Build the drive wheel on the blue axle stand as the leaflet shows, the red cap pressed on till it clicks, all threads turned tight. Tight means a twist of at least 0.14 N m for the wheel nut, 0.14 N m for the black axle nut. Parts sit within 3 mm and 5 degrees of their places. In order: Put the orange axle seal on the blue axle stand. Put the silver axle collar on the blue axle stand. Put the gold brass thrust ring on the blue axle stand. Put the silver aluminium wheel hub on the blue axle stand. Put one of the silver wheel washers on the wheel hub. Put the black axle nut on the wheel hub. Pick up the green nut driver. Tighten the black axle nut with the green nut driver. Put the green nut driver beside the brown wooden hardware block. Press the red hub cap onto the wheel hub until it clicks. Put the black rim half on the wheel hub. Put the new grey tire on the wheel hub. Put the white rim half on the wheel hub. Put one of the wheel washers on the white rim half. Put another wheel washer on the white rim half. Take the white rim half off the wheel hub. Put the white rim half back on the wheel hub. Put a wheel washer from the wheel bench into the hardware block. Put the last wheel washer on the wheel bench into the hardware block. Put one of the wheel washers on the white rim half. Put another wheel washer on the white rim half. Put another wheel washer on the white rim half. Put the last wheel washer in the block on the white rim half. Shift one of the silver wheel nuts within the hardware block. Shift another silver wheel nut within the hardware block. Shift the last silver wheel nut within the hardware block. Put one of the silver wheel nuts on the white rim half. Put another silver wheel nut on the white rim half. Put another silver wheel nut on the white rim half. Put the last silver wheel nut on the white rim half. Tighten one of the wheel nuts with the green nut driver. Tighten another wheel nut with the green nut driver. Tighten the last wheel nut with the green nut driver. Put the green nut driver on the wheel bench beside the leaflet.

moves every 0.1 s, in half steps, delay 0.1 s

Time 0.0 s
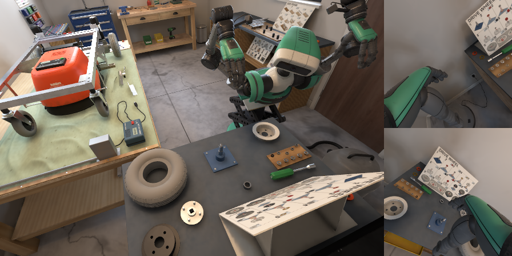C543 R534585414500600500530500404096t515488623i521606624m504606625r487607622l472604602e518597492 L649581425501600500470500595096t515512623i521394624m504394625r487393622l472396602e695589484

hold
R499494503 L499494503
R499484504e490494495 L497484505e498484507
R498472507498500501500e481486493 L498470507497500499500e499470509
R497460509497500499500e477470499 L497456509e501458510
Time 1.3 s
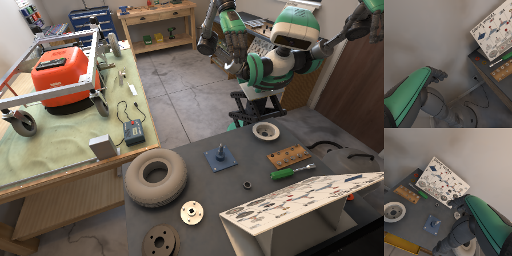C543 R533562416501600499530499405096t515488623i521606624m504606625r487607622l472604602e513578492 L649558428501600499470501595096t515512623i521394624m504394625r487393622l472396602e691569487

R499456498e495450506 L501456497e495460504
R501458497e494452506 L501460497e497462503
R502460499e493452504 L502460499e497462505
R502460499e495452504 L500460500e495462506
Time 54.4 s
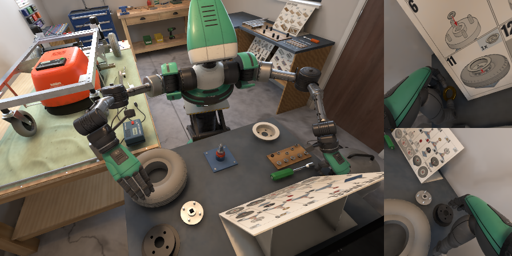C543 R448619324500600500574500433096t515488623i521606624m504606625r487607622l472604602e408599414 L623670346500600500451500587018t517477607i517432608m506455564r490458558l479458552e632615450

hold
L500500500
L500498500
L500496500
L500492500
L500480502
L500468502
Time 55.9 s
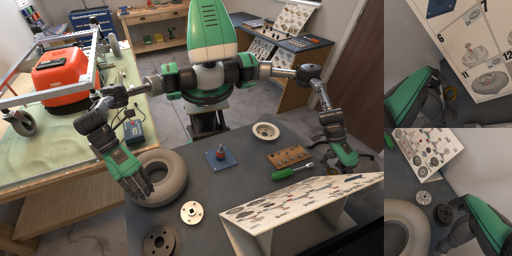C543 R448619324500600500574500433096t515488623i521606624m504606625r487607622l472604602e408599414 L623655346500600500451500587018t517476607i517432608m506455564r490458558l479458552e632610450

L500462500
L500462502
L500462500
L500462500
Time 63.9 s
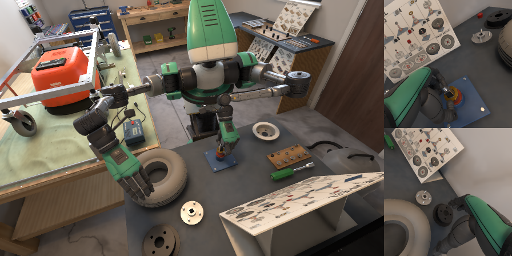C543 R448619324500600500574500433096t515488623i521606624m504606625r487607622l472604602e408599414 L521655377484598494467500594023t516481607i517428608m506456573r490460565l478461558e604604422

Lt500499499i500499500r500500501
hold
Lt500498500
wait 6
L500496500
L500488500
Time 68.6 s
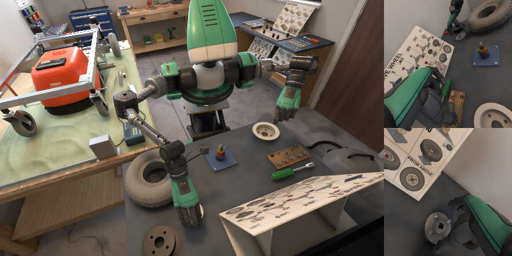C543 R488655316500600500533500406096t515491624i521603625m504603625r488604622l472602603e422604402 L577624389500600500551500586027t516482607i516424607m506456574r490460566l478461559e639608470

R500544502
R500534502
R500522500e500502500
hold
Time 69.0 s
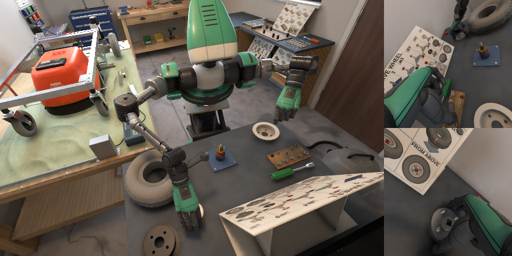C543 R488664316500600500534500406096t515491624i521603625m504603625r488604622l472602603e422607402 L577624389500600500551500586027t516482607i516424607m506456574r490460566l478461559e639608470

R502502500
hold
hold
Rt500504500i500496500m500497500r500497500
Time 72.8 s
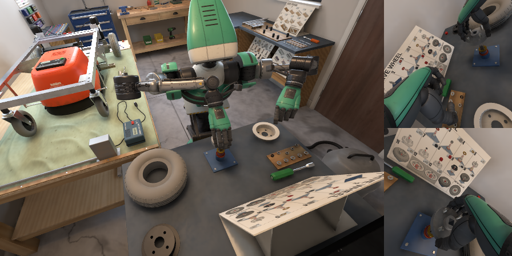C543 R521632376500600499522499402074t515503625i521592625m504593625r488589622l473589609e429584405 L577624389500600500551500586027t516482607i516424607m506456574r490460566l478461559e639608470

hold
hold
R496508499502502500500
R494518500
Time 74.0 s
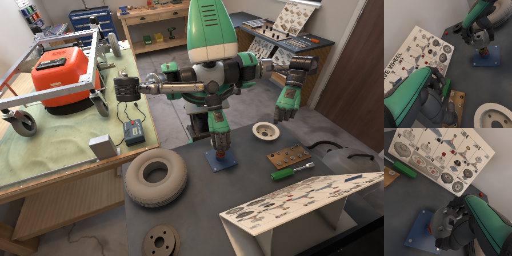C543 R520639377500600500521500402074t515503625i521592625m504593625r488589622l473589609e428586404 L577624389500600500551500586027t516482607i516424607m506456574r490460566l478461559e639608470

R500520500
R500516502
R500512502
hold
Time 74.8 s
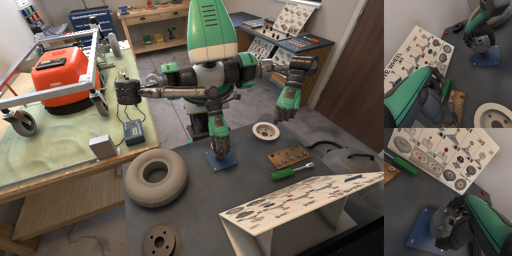C543 R521644377500600500520500402074t515503625i522592625m504594625r488589622l473589609e429588403 L577624389500600500551500586027t516482607i516424607m506456574r490460566l478461559e639608470

R498526500
R498528501
R498520501
R498510501
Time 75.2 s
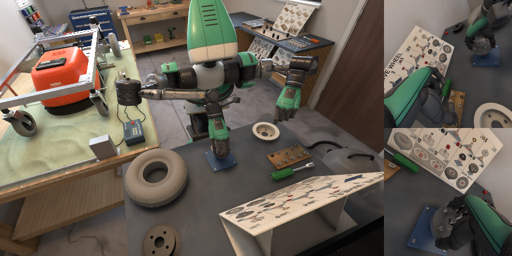C543 R521648377501600500520500402074t515503625i522592625m504594625r488589622l473589609e429589403 L577624389500600500551500586027t516482607i516424607m506456574r490460566l478461559e639608470

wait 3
R498504500t500515500i499491501m501495500r500498500
Rt500501500i500500501m500500501r500500501
Rt500499500i500501500m500501500r500501500l500501500
Rt500499500i500501500m500502500r500502500l500502499
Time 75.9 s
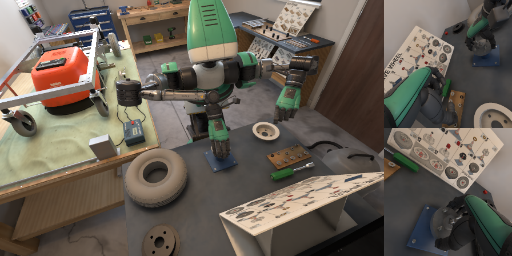C543 R521649377501600500520500402077t516502624i522593626m504595626r488590622l473589609e429589402 L577624389500600500551500586027t516482607i516424607m506456574r490460566l478461559e639608470

Rt499499500i500502499m500502499r500502500l500503499
Rt499498500i500502500m500503500r500503500l500503499
R500498502t499491500i499508500m500508500r500510500l500507497
Rt500490499i499505501r500512500l499511495
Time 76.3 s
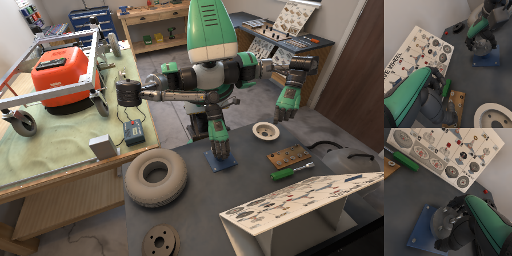C543 R520649377500600500520500402083t515499624i522596625m504598626r488593622l473592608e429589402 L577624389500600500551500586027t516482607i516424607m506456574r490460566l478461559e639608470

Ri499505499
Rt500498500
hold
hold
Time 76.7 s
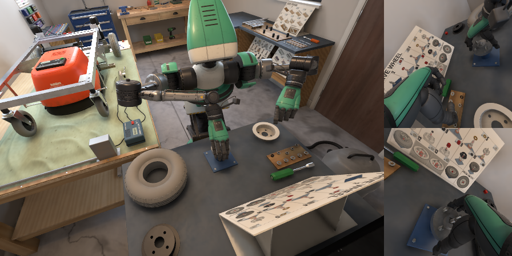C543 R520649377500600500520500402096t515490624i521599626m504604626r488604622l472602604e429589402 L577624389500600500551500586027t516482607i516424607m506456574r490460566l478461559e639608470

hold
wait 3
R500492500
R500482500
R500468500
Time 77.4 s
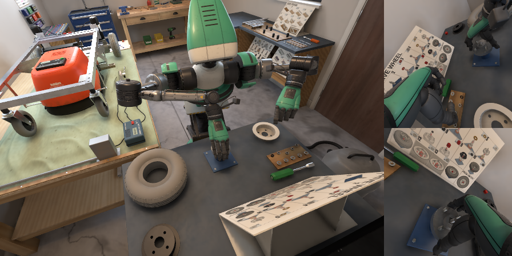C543 R520649377500600500520500402096t515490624i521599626m504604626r488604622l472602603e429589402 L577624389500600500551500586027t516482607i516424607m506456574r490460566l478461559e639608470

R500454502
R500448500
R500450500
R500464500
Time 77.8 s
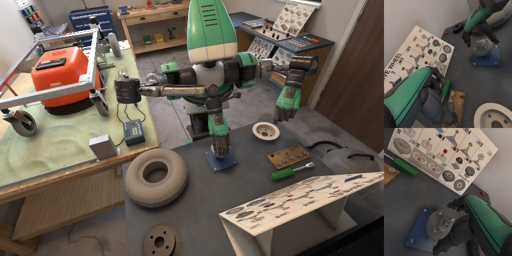C543 R521641377500600500520500402096t515490624i521599626m504604626r488604622l472602603e429587404 L577624389500600500551500586027t516482607i516424607m506456574r490460566l478461559e639608470

R500482500
hold
hold
R500498500 L500498500
R500486502498500500500e500514494 L500486502e499498498
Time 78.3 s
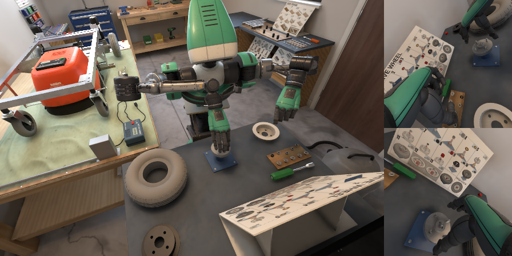C543 R521636377500600500520500402096t515490624i521599626m504604626r488604622l472602603e429585404 L577624389500600500551500586027t516482607i516424607m506456574r490460566l478461559e639608470

R499468504e500530485 L499466504498500500500e496494493
R497452503498500500500e503530486 L499450504e494488490
R498444501e508522492 L499444504e491480487
R500452502e511514497 L499450504e490478489
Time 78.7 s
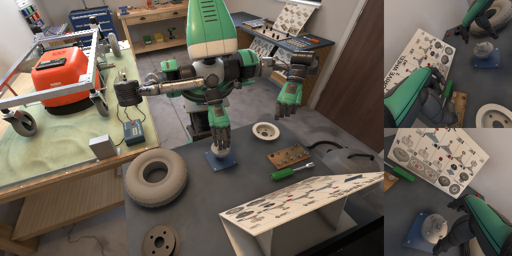C543 R520629378501600499520499402096t515490624i521599626m504604626r488604622l472602603e429589402 L577617389500600499551501586027t516482607i516424607m506456574r490460566l478461559e638606469

R500456500e512510501 L500454500e490478489
R500462498e512512503 L501462496e488482491
R501472496e513518505 L501472496e489486493
R501488496501500502500e516530504 L501486496502500500500e489496495
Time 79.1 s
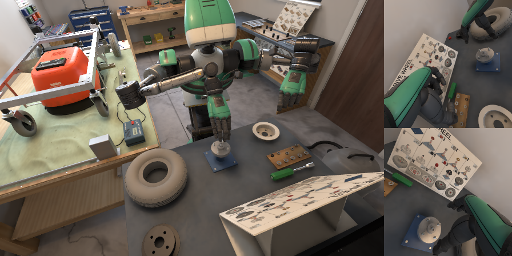C543 R520620378501600499520499402096t515490624i521599626m504604626r488604622l472602603e431592402 L577607390500600499551501586027t516482607i516424607m506456574r490460566l478461559e636602466

Re512532501 L500500498e493508494
R500504500
hold
hold
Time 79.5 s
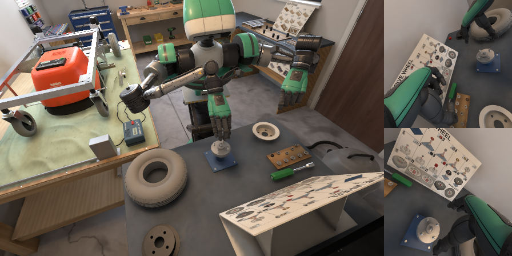C543 R520619378500600500520500402096t515490624i521599626m504604626r488604622l472602603e433597403 L577606389500600500551500586027t516482607i516424607m506456574r490460566l478461559e634602466

R500496502
B497500506
B491500521
B484500539
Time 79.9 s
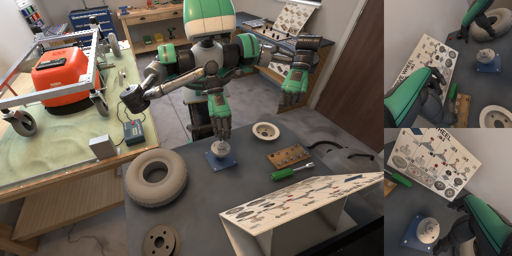C543 R521618377500600500521500402096t515490624i521599626m504604626r488604622l472602603e434597402 L578606389500600500550500586027t516482607i516424607m506456574r490460566l478461559e634602466

B479500550
B479500549
B484500537
B493500518
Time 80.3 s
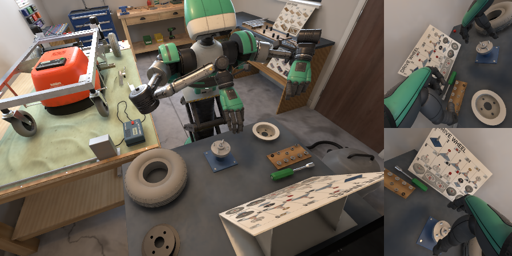C543 R534618388500600500533500406096t515490624i521599626m504604626r488604622l472602603e444597401 L589606407500600500539500592027t516482607i516424607m506456574r490460566l478461559e635602490

hold
hold
hold
hold
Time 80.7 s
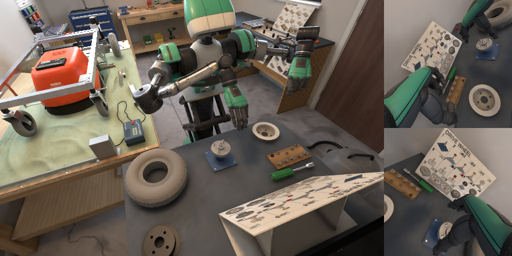C543 R537619390500600500536500407096t515490624i521599626m504604626r488604622l472602603e447597401 L591606410500600500536500593027t516482607i516424607m506456574r490460566l478461559e635602495

hold
hold
hold
hold
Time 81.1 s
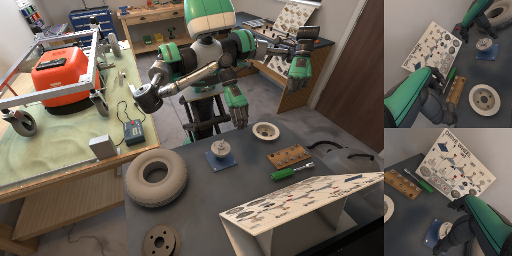C543 R537618390500600500536500407096t515490624i521599626m504604626r488604622l472602603e447597401 L591606411500600500536500593027t516482607i516424607m506456574r490460566l478461559e635602495

Lt500501501i499499503
Lt501505508i498493510
Lt503514515i498482516
Lt499523515i500477513
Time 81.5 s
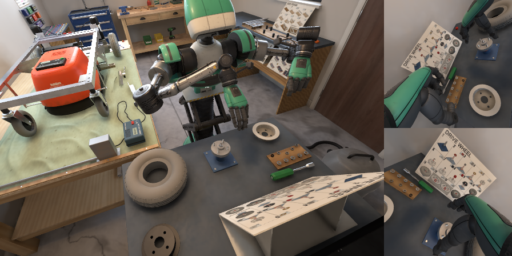C543 R537618390500600500536500407096t515490624i521599626m504604626r488604622l472602603e447597401 L591606411500600500536500593030t516484609i515422612m506456574r490460566l478461559e635602495

Lt498522508i501483506
Lt500515501
Lt499507499i501496499
hold
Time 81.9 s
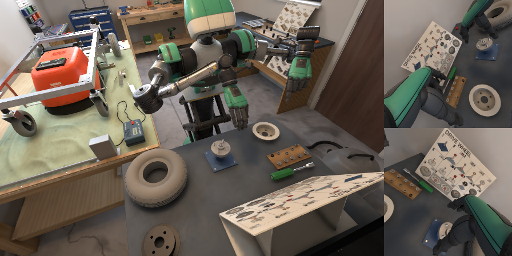C543 R537618390500600500536500407096t515490624i521599626m504604626r488604622l472602603e447597401 L591606411500600500536500593067t516509624i515397625m506456574r490460566l478461559e635602495

hold
hold
R482500486500498500500 L507516488501500503500t499495501i499506501
R462500471500494500500 L514534471500500504500t500489501i500511501
R440502452500490500500 L522556453501500507500t500485501i500512501
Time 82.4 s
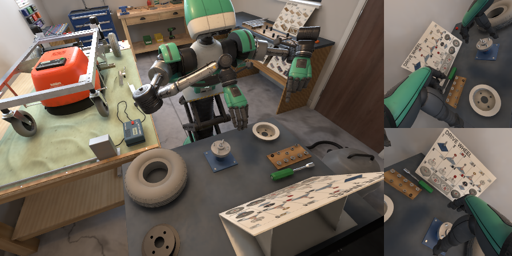C543 R536618389500600500536500407096t515490624i521599626m504604626r488604622l472602603e446597401 L592607410499600500536500593069t515511623i515397625m506456574r490460566l478461559e635603495

R426502440500488500500 L527568442501498509500t500487500i500508499
R417504434500488500500 L532576435500498511500t500488500i500509499
R416502433500488500500 L535576434500498511500t500487500i500511500
R416502433500488500500e418498539 L535578434501500509500t500487500i500513500
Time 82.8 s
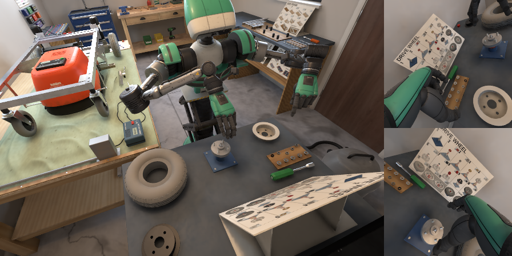C543 R521619378500600500543500410096t515490624i521599626m504604626r488604622l472602603e429599406 L597620399493600501536501593045t515494624i515412625m506456574r490460566l478461559e633608492

R416502431500488500500e426494540 L535578434501498509500t500489500i500512500
R416502431500486500500 L533580434501498509500t500491500i500512500
R416502433500486500500 L532580435500498511500t500492500i500510500
R416502433500488500500 L531578439500498511500t500498500i500505500
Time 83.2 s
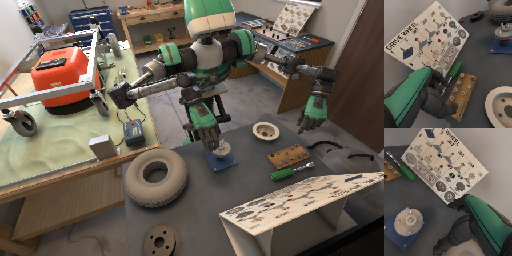C543 R504619365500600500552500414096t515490624i521599626m504604626r488604622l472602603e415599415 L603636385486599503535502594022t515479625i515427625m506456574r490460566l478461559e629615484

R416502433500488500500 L528574445501498509500t500497500i500503500
R416502433500488500500 L518564462t500498499i500503499
R416504433500488500500 L509550480499500502500t501490498i501510498m500500498r500499498l501500499
R417502434498486499500 L502526494t500499500i500501500m499500500r499500500l501500500
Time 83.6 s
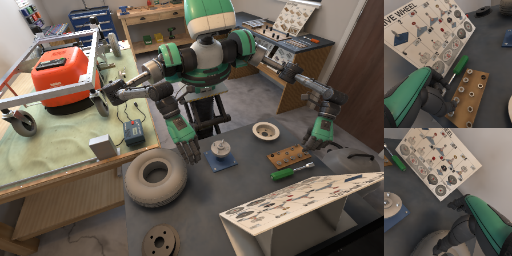C543 R485620352500600501559500420096t515490624i521599626m504604626r488604622l472602603e407599421 L607652374479598504534503594015t515475624i515433625m506456574r490460566l478461559e623620476

R417502434497486501500 Lt500494499i500505499m500500499r500500499l500500499
R417502434499488502500 L502498501t499503501i499495501m500500501r500500501l500500501
R417504434500488500500e512496488 Lm500500501
R419504435500488500500e518496484
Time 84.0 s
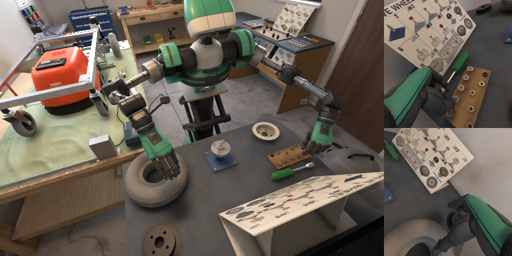C543 R467621338500600500567500426096t515490624i521599626m504604626r488604622l472602603e407599422 L608655373479598504534504594007t515469624i516438624m506456573r490460565l479461559e622621475

R422502438497488501500e521494481
R440502452499490502500
R458500467499494502500
R479498482
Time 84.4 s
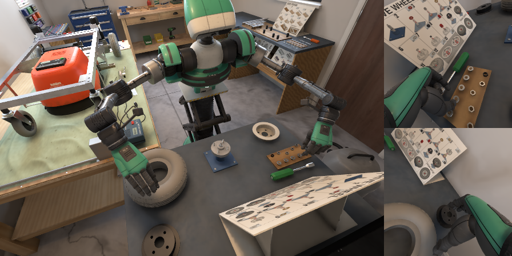C543 R452622327500600501573500431096t515490624i521599626m504604626r488604622l472602603e411598418 L608655373479598504534504594012t515473624i515434625m506456574r490460566l479461560e622621475

hold
hold
R499500502500500500500
hold
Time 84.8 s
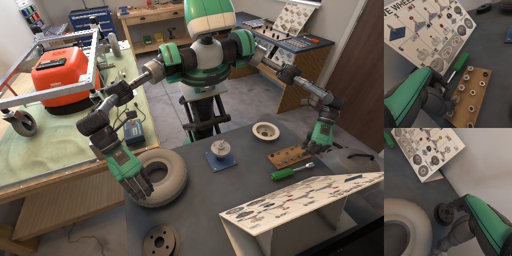C543 R449621324500600500574500432096t515490624i521599626m504604626r488604622l472602603e412598417 L608655373479598504534504594012t515473624i515434625m506456574r490460566l479461560e622621475

L498502499
L497512501
L498522504
L498528504
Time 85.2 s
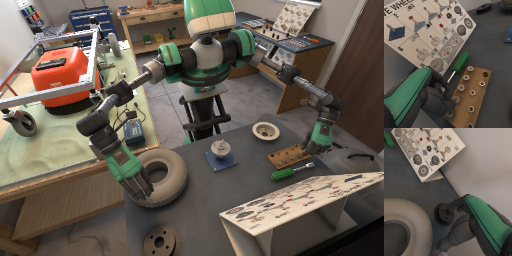C543 R449622324500600500574500432096t515490624i521599626m504604626r488604622l472602603e412598417 L608656373479598504534504594012t515473624i515434625m506456574r490460566l479461560e622621475

L499530502
L497526501e500504504
L499522502
hold
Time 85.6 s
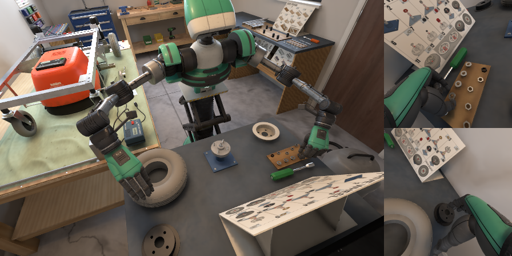C543 R449622325500600500574500432096t515490624i521599626m504604626r488604622l472602603e412598417 L607662373479598504534504594012t515473624i515434625m506456574r490460566l479461560e622623476

L500504500
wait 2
Lt500496500i500502500
Lt500494500i500504500
Li500505500
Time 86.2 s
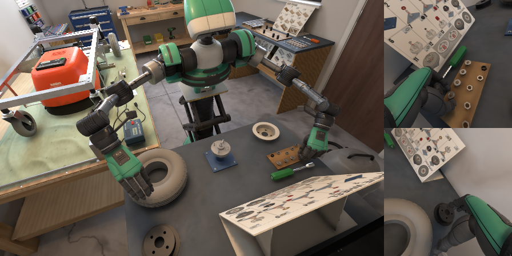C543 R449622325500600500574500432096t515490624i521599626m504604626r488604622l472602603e412598417 L607664373479598504534504594012t515472624i515434625m506456574r490460566l479461560e622623476

Lt500495500i500505500
Lt500501500i500503500
Lt500498499i500501499m500500499r500500499l500500499
hold
